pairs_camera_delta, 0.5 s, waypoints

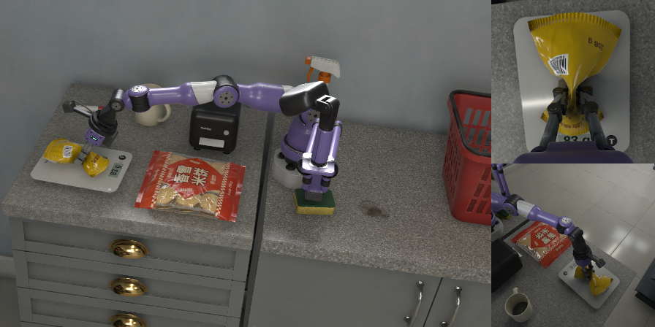R -412 -16 1784, -54 63 55, 15 -57 81, 13. Camera 1121, 11 -80 -59

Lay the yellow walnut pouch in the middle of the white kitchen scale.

position x=+0 y=-1 z=-1 rotation rx=+0.0 ry=-0.1 rz=+0.1 grip=+69
